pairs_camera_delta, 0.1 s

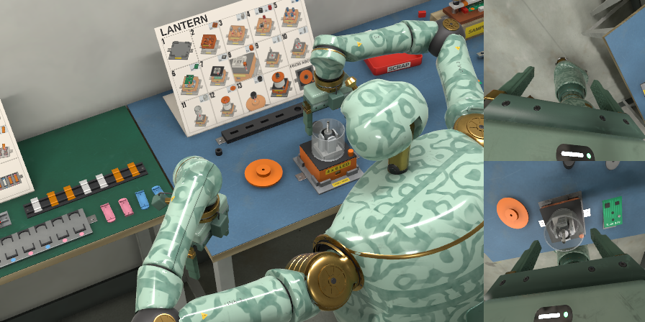R 209 -93 1940, 7 71 70, 91 -34 25, 96. L -65 179 1605, 7 70 71, 45 -65 60, 110. Base. Camera 1471, -7 -71 -71

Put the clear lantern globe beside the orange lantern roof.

R: position x=+0 y=+4 z=+4 rotation rx=+0.0 ry=+0.0 rz=-0.1 | L: position x=+0 y=+0 z=+0 | base forward=+0 left=+0 turn_left=+0.0
